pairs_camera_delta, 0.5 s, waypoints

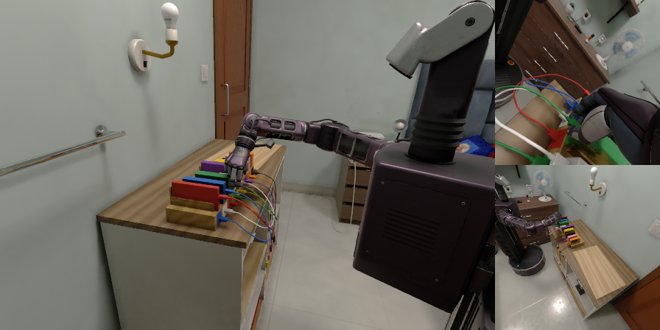R -33 61 814, -18 93 33, -28 27 -92, 8, tips 13 28 104, 20 49 105, 5 49 105, -9 36 47, -18 35 43. Base. Camera 1214, 3 -94 -34

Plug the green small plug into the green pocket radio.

position x=-1 y=+0 z=-4 rotation rx=-0.4 ry=+0.3 rz=+0.3 grip=-8 thumb thumb_x=+2 thumb_y=+16 thumb_z=-6 index index_x=-2 index_y=-10 index_z=-4 middle middle_x=+0 middle_y=-7 middle_z=-3 ring ring_x=+1 ring_y=-2 ring_z=+1 little little_x=+0 little_y=+0 little_z=+0 | base forward=+0 left=+0 turn_left=+0.0
